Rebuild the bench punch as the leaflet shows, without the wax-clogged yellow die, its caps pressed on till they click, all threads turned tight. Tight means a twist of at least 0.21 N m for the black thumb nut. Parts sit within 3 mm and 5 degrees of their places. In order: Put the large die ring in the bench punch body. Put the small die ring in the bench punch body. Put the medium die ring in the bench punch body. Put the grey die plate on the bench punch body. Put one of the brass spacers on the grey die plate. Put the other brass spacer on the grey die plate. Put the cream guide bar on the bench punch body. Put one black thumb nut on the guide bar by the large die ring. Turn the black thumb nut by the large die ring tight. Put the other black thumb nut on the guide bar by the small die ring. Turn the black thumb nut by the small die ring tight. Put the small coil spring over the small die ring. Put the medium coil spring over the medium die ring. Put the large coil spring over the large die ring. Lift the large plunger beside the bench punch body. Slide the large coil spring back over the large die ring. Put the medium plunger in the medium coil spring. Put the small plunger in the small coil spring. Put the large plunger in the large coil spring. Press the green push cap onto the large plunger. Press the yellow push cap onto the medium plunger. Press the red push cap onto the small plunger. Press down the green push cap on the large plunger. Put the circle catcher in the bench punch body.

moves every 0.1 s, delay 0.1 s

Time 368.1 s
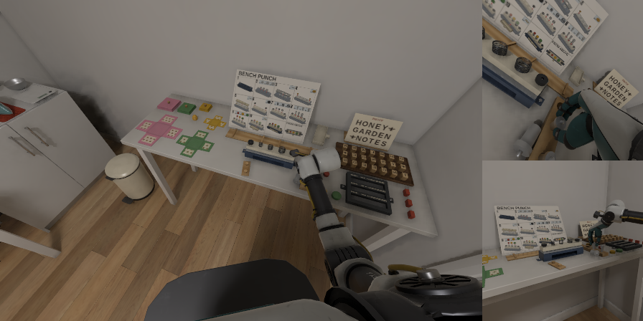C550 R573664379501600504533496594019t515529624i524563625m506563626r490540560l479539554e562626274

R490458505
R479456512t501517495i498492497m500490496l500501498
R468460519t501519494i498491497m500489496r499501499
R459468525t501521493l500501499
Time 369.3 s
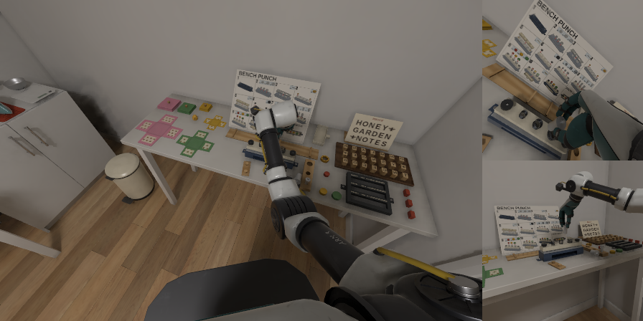C550 R535638403501600503533497594019t515529624i524562625m506563626r490542556l478542551e530612300

R490515505
R498510499
R499505498500500500500
hold
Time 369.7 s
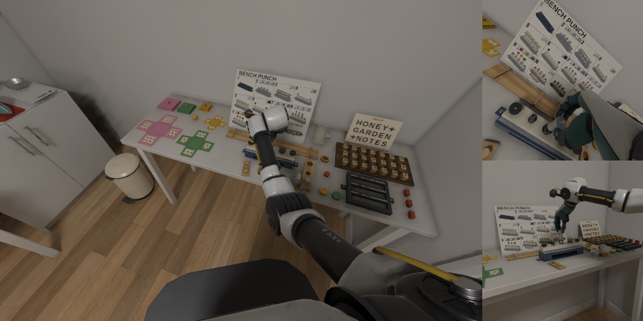C550 R531644405501600503533496594019t515529624i524562625m506563626r490542556l478542551e527610301

R499499499
hold
hold
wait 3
R499499499500500497500
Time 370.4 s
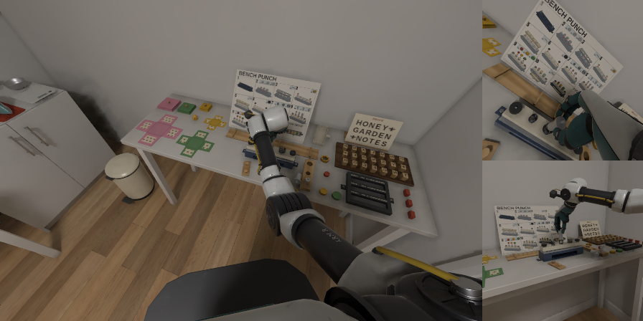C550 R531644405501600503533497594019t515529624i524562625m506563626r490542556l478542551e527610302

R498500499500500495500
R497501499500500495500
R498500498500500497500
R499500498
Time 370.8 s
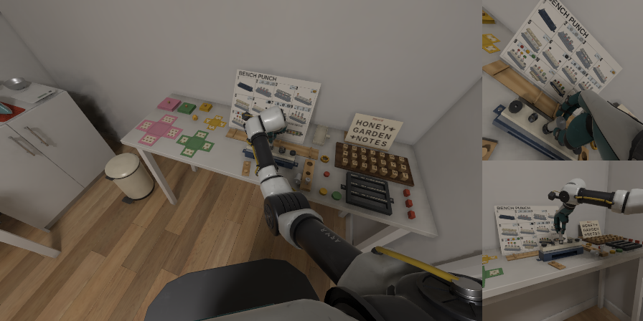C550 R531645405506600503532495594019t515529624i524562625m506563626r490542556l478542551e526609301

R500501498
R500502499
R500503499
R499505499
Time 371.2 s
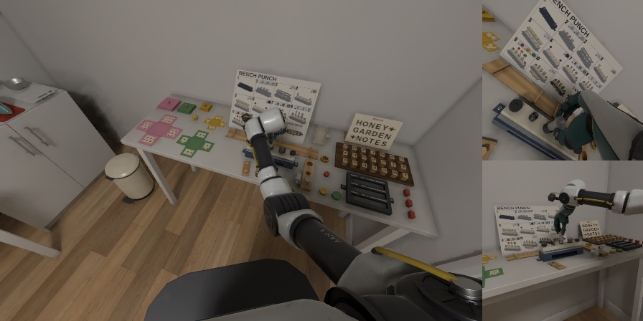C550 R531646405506600503532495595019t515529624i524562625m506563626r490542556l478542551e526610301

R499506499
R499506499
R500505499
R500504499
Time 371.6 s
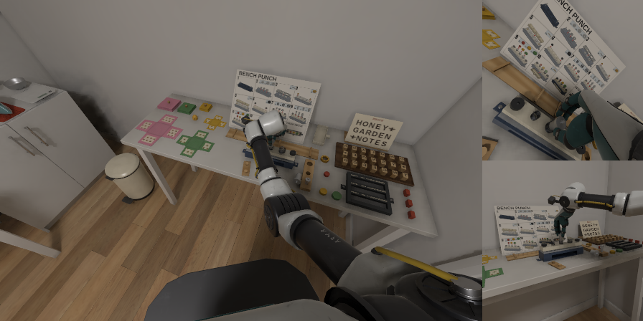C550 R531649405506600503532495594019t515529624i524562625m506563626r490542556l478542551e526610301

R499503499
R499502499
R499502498
R499501498
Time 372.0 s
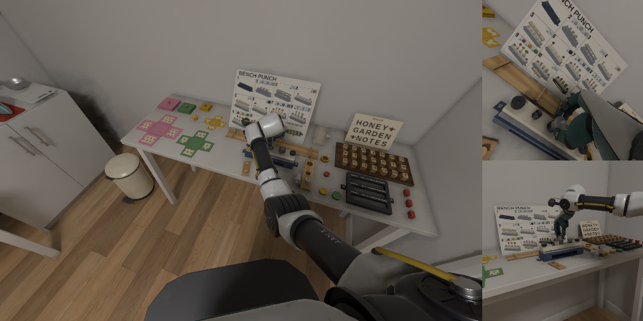C550 R531651405506600503532495594019t515529624i524562625m506563626r490542556l478542551e526610301

hold
hold
hold
hold
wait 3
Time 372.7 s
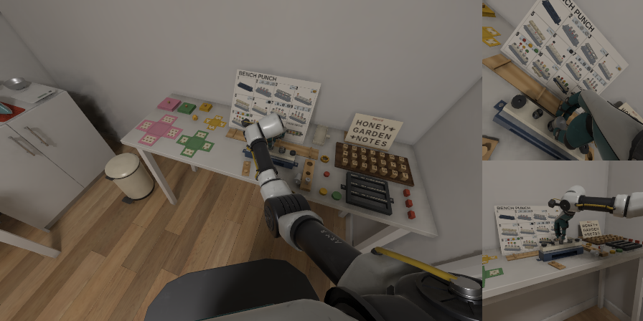C550 R531652405506600503532495594019t515529624i524562625m506563626r490542556l478542551e526610301

R499501499
R499505499
R499506499
R500505499t501515496i498493498m500491496r500501500
Rt500505499i499497499m500497499r500501500
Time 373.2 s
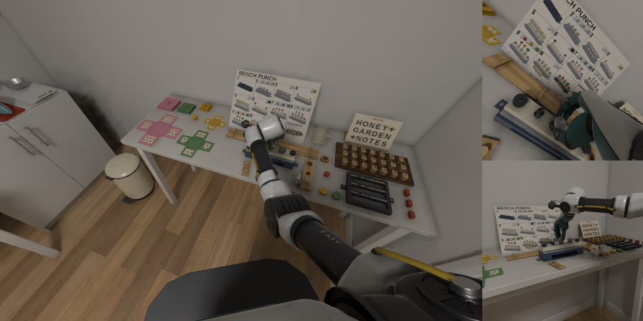C550 R531654405506600503532495594019t515529624i524562625m506563626r490542556l478542551e526610301

Rt500499500i500501500m500501500r500499500
Rt500497500i501503500m500503500r500499500
Rt500496500i500505500m500505500
Rt500494500i500507500m500508499r500499504l500498504
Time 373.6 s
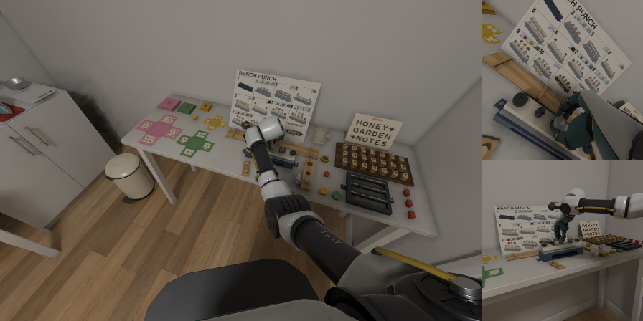C550 R531655405506600503532495594023t515526625i524564625m506565626r490542556l478542551e526610301

R499497498t500497500m500505499l500499503
R500489498r500499507l501498506
R502479495500501500500
R512473484500502500500r500500504l500500503
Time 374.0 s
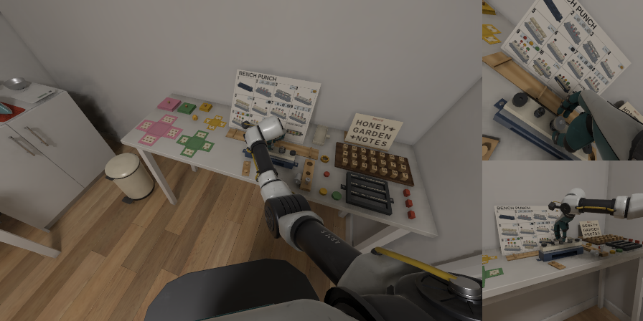C550 R531654405506600503532495594034t514522625i524571625m506572625r490541561l478540555e526611300

R523475471500504501500r500500502l500500502
R534485459500505501500m500499500r500500502l500500502
R537495456500505501500
R539502454500506501500i499500500
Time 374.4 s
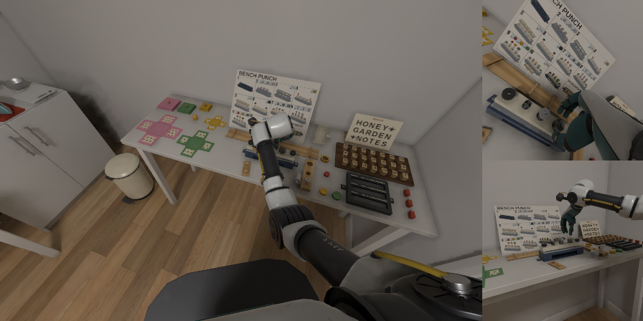C550 R539645397506600503536495593034t514522625i524571625m506571625r490540565l478539559e530617294

R539504454500506502500
R539504453500506502500
R538505454500505502500
R535509458500505501500
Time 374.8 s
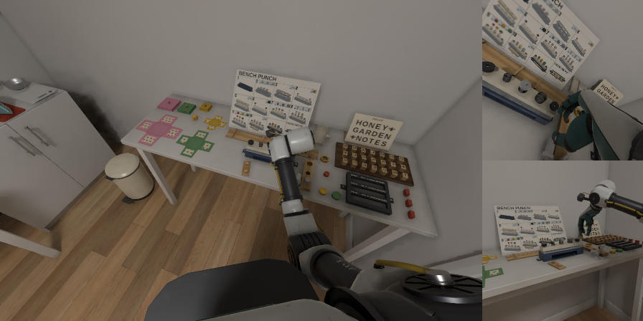C550 R554647380504600504543495590033t514522625i523571625m506571625r490541566l478539559e542626280

R530514463500505501500
R519517476
R508516488
R501511497
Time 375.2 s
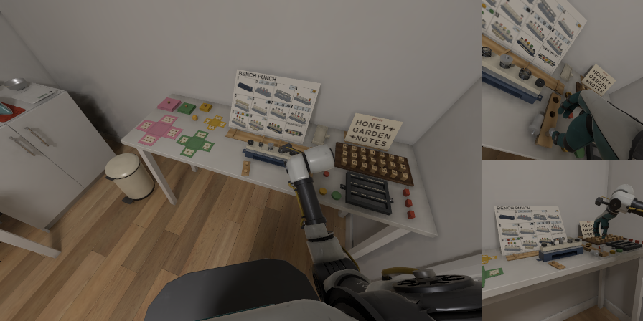C550 R565652367502600504549495587033t514522625i523571625m506571625r490541566l478539559e555630267

R499506500
hold
hold
hold
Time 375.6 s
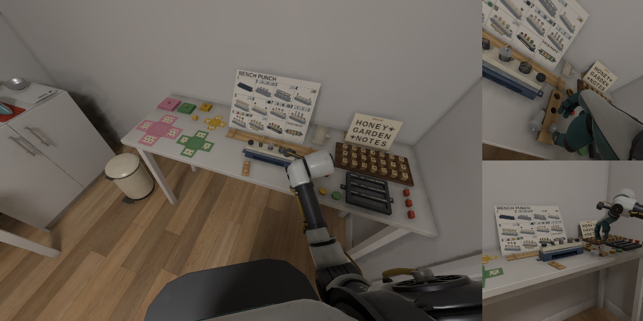C550 R566656366502600504549496587033t514522625i523571625m506571625r490541566l478539559e556630265

hold
hold
R499499500
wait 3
R501505499
R503511498
R505517497
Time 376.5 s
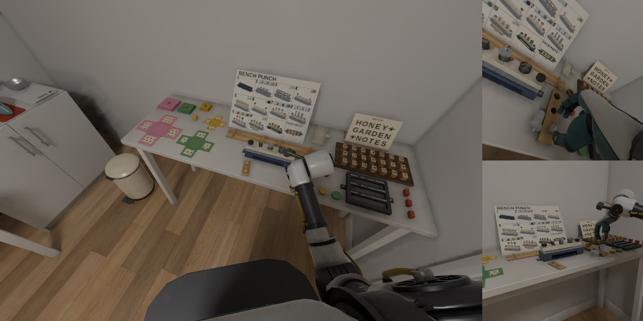C550 R566656366502600504549496587033t514522625i523571625m506571625r490541566l478539559e555630266

R504519498
R502518498
R500515499t501506500i500496500m500495500
R499508499
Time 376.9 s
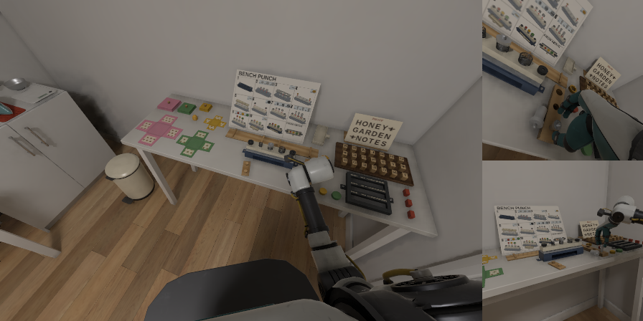C550 R568663366502600503549496587033t514522625i523571625m506571625r490541566l478539559e556631263

Rt500506500i500496500m500495500
Rt500505500i500496500m500495500
Rt500504500i500496500m500495500
Rt500504500i500496500m500495500
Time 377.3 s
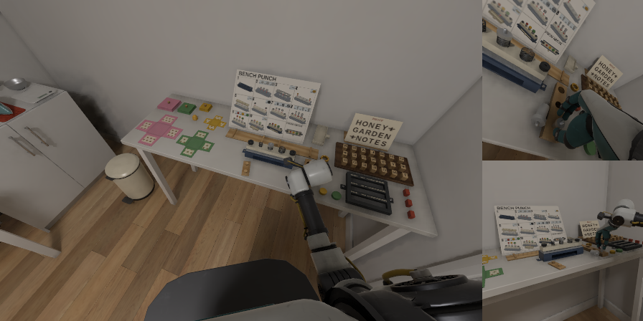C550 R568666366502600504549496587021t515529625i523566625m506564625r490541566l478539559e556631263

Ri500495500m500495500
Rt500500499i500495500m501500500
Ri500495500m500501499
Rt500504499i500499500m500498499
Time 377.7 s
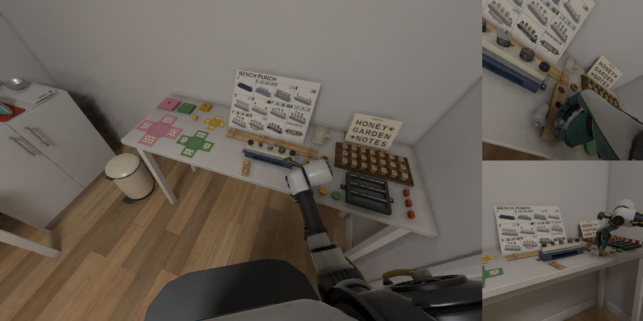C550 R568666366502600504549496587016t515530625i523561626m506561626r490541566l478539559e556631263

Rt501512497i500497498m500494498r500500499l501500499
Rt502518495i499495497m500491497r500500497l501500497
Ri499494498
Rt501515496r500500497l501500497
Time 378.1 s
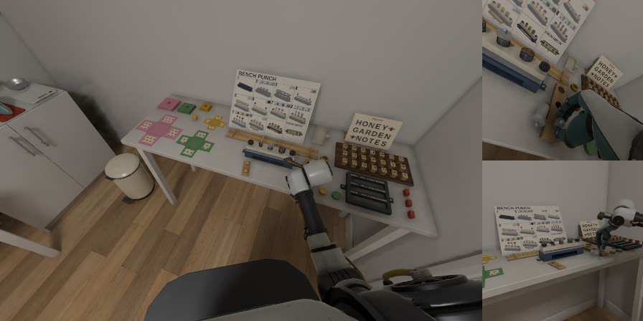C550 R568666366502600504549496587013t515532624i524560625m507561625r490541565l479539558e556631263

R499497500r500500497l501500498
R499490500i499493498l500500498
R499480501t501514496r500500497l500500498
R495467504
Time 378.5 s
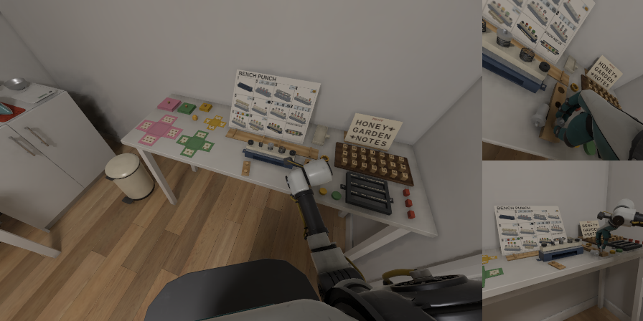C550 R568665366502600504549496587013t516533624i524560625m507561625r490540561l479539555e556631263

R489459509r500501497l500501498
R477459519500498500500t501517494i498492497m499491496l500501498
R468465529500496500500t501519494m499490496r500501498
R460474536500495500500t502520493i498491497m499489495r499501498l500501499
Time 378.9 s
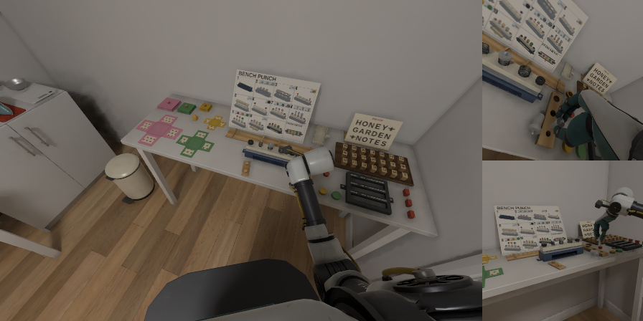C550 R564652369502600504548495587013t516532624i524560625m507560625r490541558l479540553e553630269

R457480539500495500500l500501499
R456483540500496500500r499501499
R456483539500496500500r500501499l500501499
R456483539500495500500
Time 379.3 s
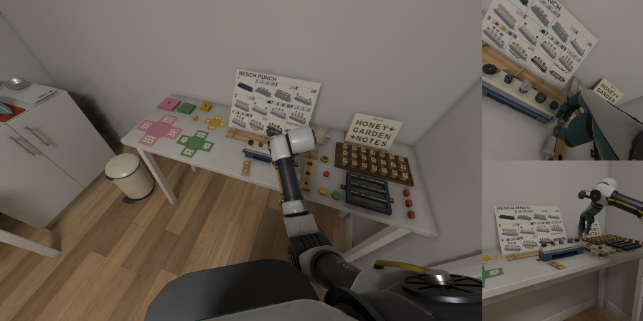C550 R549644383502600504543496590012t516533624i524560625m506560625r490542556l478541551e538624284

R456483539501495500500
R457483538501495500500
R458485538501496500500
R460495535501496500500
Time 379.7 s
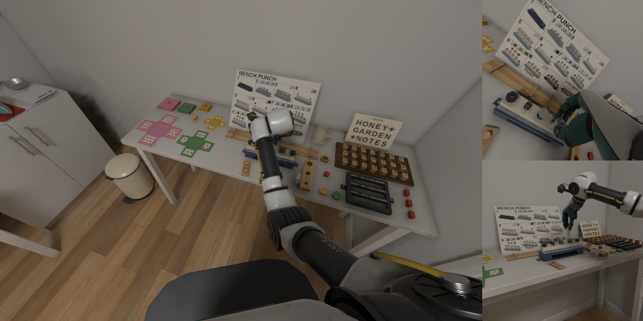C550 R533639398502600504537496593012t516533624i524560625m506560625r490543556l478542551e526614296

R466507529501496500500
R479516517
R491516507
R499512500
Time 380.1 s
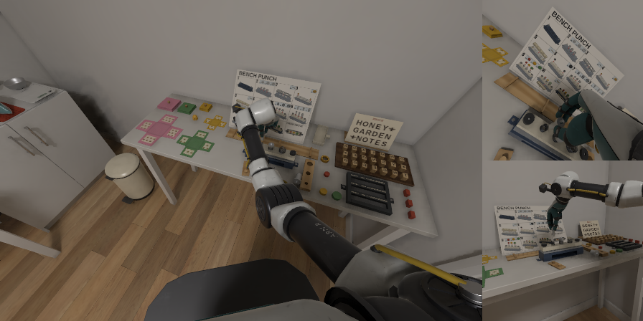C550 R520640409502600504533496594012t516533624i524560625m506560625r490543556l478542551e520604305

R500506498
hold
hold
hold
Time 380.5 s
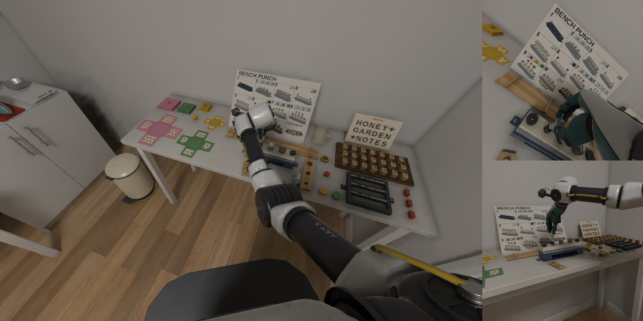C550 R520644409501600504533495594012t516533624i524560625m506560625r490543556l478542551e520604305

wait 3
R500498498
hold
R500498498
Rt501519493
hold
hold
R500500498
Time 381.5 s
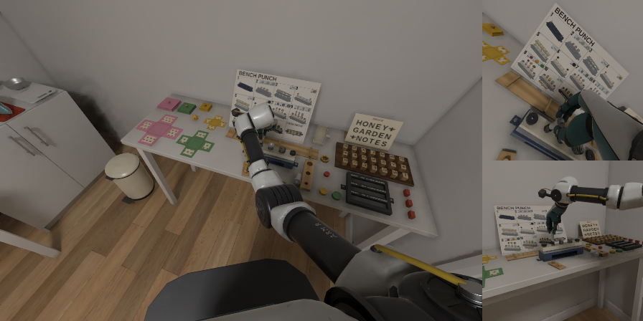C550 R520644409501600504533495594012t516533624i524560625m506560625r490543556l478542551e520605304

R500502498
R500503498
R500502499
R500503499
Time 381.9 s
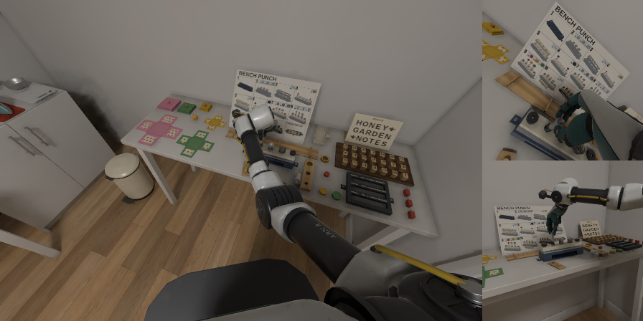C550 R520645409501600505533495594012t516533624i524560625m506560625r490543556l478542551e521605304

R499503499
R499505499
R499506499
R499507498
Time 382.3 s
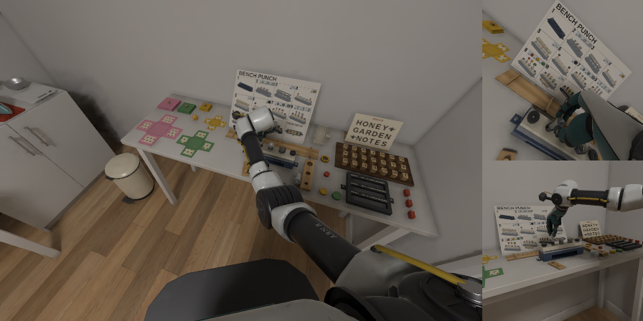C550 R520648409501600505533495594012t516533624i524560625m506560625r490543556l478542551e521605304

R499506498
R499504499
R499502499
R499502499
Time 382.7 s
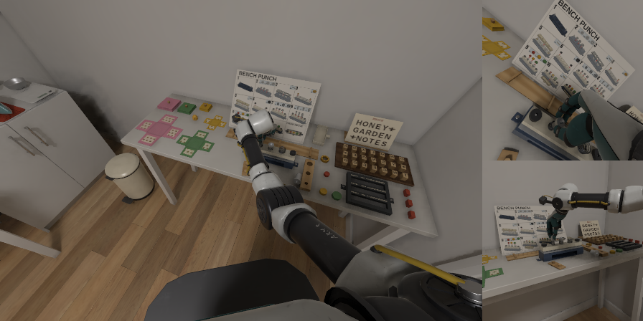C550 R520650409501600504533495594012t516533624i524560625m506560625r490543556l478542551e521606304

R499503498
Rt500519494m500488495
hold
hold
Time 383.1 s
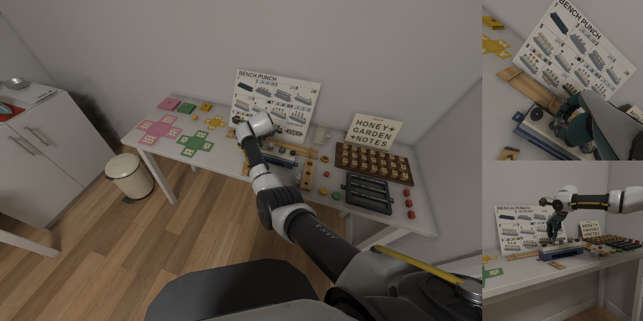C550 R520652409501600504533495594012t515533624i524560625m507560625r490543556l478542551e521606304

hold
R500502499
R500505499
R500507499
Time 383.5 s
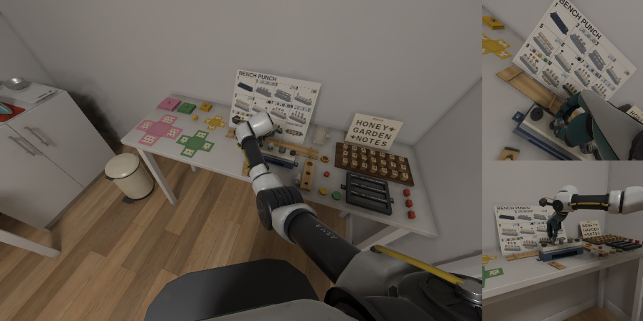C550 R520653409501600504533495594012t515532625i524559625m507560625r490543556l478542551e521606304

R499505499t501515495i499494498m499491496
Rt500505499i499498500m499497499
Rt500499500i500501500m500501500
Rt500497500i500503500m500503500
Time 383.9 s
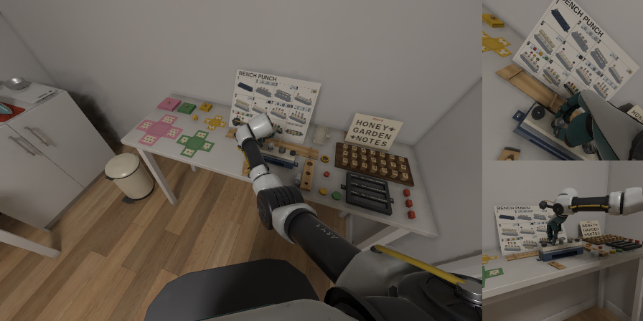C550 R520655409501600505533495594014t515531625i524560626m507560626r490543556l478542551e521606304

Rt500495500i500505500m501505500
Rt500494500i500508500m500508500r500500503l500498504
R500497499t500496500i500505500m500506500r500499503l500499503
R500487498t500499500m499502500r500498507l501498506
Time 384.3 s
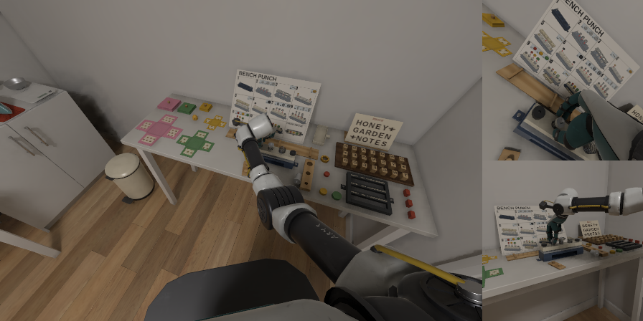C550 R520655409501600504533495594026t515526625i524567625m507567626r490542557l478541552e521606304

R503477495499501500500t500497500i500504500m499504500r500499504l501500503
R514470485498502500500t500486500i500514500m499514500r500500504l500500503
R528473474496503501500i500514500r500500502l500500502
R540484464494504502500r500500502
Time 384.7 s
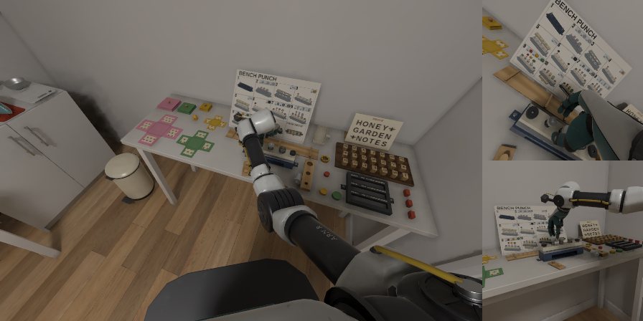C550 R524647406501600503534497594044t515518625i524576626m506577626r490541563l478540557e522607303

R545496460493505503500r500500502
R546504458492506503500r500500502l500500501
R546507458492506503500
R547507457492505503500r500499501
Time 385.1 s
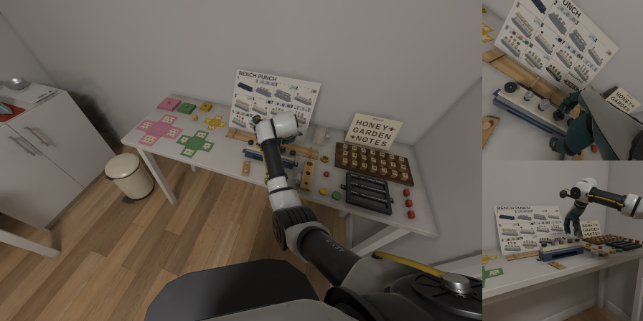C550 R540646392497600495540506591056t515511625i524582625m506583626r490541565l478540558e531616295

R546509458493505503500l501499501
R542514462494505502500
R535522468494504502500
R522524479
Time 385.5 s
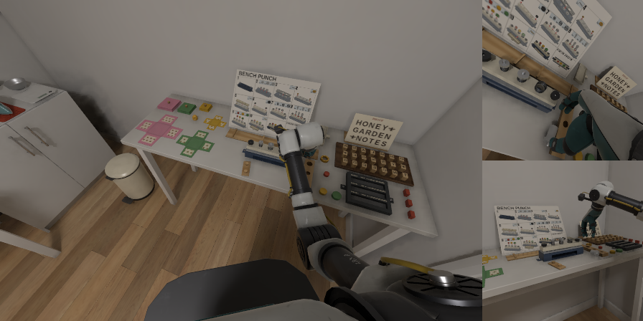C550 R557651377493599487546515588056t515511625i524582625m506583626r490540566l479539560e546623286

R509522490498501501500
R501514497
R499507499
R499501500
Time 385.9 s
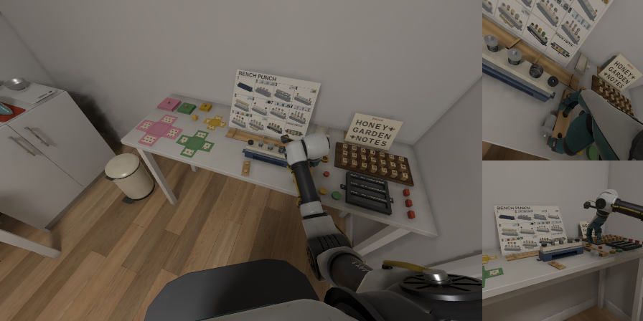C550 R561659373492598484547518587056t515511625i524582625m506583626r490540566l479539560e552625281

hold
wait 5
R499498500
hold
hold
